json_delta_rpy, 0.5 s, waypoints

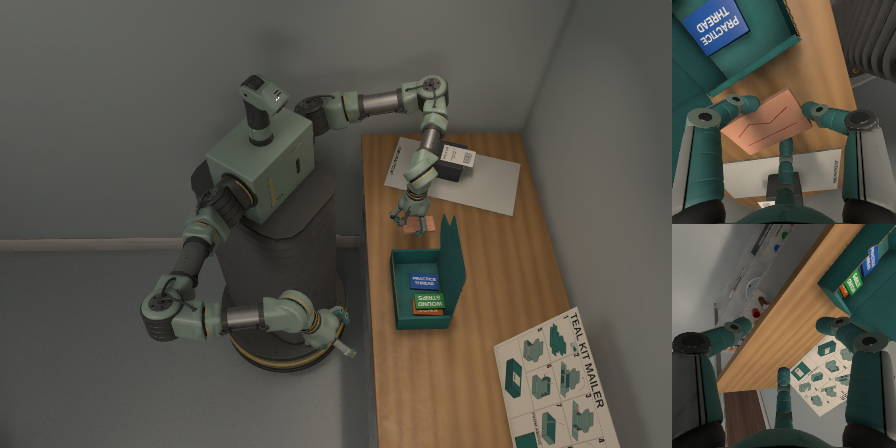R 495 -297 1062, 33 33 -88, 62 62 47, 81, tips 0 -49 146, 42 24 147, -42 24 147. L 442 173 985, 0 0 -100, -81 -59 0, 54, tips 0 31 144, 36 -18 146, -31 -14 145. Base. Camera 790 -745 2356, -32 47 -82, 82 57 0

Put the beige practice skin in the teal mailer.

{"right": {"position": {"x": 0.2, "y": -0.5, "z": -0.2}, "thumb": {"thumb_x": 0.0, "thumb_y": -0.6, "thumb_z": 0.5}, "index": {"index_x": 0.1, "index_y": 0.2, "index_z": -0.1}, "middle": {"middle_x": -0.1, "middle_y": 0.6, "middle_z": -0.6}}, "left": {"position": {"x": 90.4, "y": -105.4, "z": -41.6}, "rotation": {"roll": -0.4, "pitch": -0.2, "yaw": 0.0}, "grip": 0.28, "thumb": {"thumb_x": 0.0, "thumb_y": -6.7, "thumb_z": -2.3}, "index": {"index_x": -23.0, "index_y": 6.9, "index_z": -6.0}, "middle": {"middle_x": 21.5, "middle_y": 4.5, "middle_z": -7.0}}, "base": {"forward": 0.0, "left": 0.2, "turn_left": 0.0}}
